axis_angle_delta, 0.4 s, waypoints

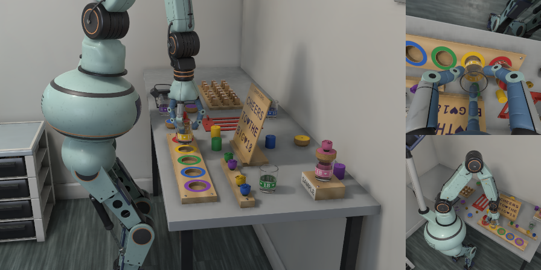R 205 -277 96, 0 1 -100, 35 94 1, 42, tips 0 -27 146, 25 15 146, -27 15 146. Base. Camera 41 -1600 594, 15 92 -37, 99 -16 1

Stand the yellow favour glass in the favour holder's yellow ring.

position: 0.0 0.1 -0.6; rotation: -0.98 0.18 0.04 0.2; gripper: 2.7; thumb: 0.0 1.6 -0.7; index: -1.9 -1.1 -0.8; middle: 2.0 -1.3 -0.9
base: 0.0 0.0 0.0
